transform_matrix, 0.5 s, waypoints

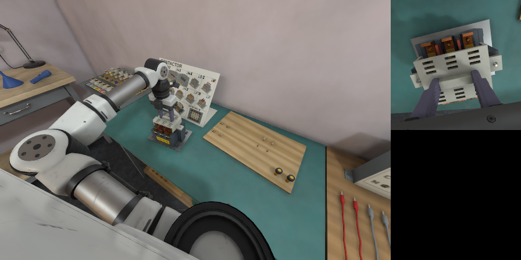R 642 315 137, 0 0 -100, -10 -99 0, 49. Base. Head 20 47. Camera 245 27 552, 64 23 -73, 34 -94 0
matrix: 0.995 -0.102 -0.002 0.642 -0.102 -0.995 -0.001 0.315 -0.002 0.001 -1.000 0.137; gripper: 0.049
base: 0.000 0.000 0.000
head: 0.345 0.820

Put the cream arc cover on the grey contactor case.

matrix: 0.995 -0.102 -0.001 0.641 -0.102 -0.995 -0.001 0.315 -0.001 0.001 -1.000 0.133; gripper: 0.040
